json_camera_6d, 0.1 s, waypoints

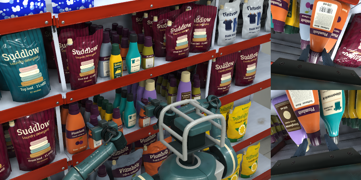R 47 58 1866, -53 -36 77, -85 24 -47, 58. L -186 149 1629, -56 -26 79, -83 27 -49, 39. Base. Camera 2121, 0 -88 -47
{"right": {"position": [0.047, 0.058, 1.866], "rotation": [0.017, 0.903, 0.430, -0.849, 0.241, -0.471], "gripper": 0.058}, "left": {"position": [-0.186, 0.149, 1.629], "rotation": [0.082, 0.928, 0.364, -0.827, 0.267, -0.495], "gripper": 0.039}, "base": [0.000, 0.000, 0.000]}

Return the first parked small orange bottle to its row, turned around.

{"right": {"position": [0.047, 0.057, 1.865], "rotation": [0.016, 0.902, 0.432, -0.844, 0.243, -0.477], "gripper": 0.062}, "left": {"position": [-0.185, 0.148, 1.629], "rotation": [0.081, 0.928, 0.365, -0.827, 0.267, -0.495], "gripper": 0.000}, "base": [0.000, 0.000, 0.000]}
